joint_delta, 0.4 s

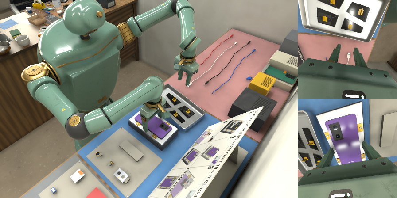R joints 104 9 -77 85 -141 128 30, 544 5 61, 0 0 -100, 0 -100 0, 88. L joints 150 50 -128 110 142 -94 159, 513 270 108, 0 -1 -100, -99 15 0, 40. Torso joints 155. Base. Camera 901 -401 790, -46 50 -73, 74 67 -1

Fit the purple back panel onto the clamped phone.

R510499502497506506497495
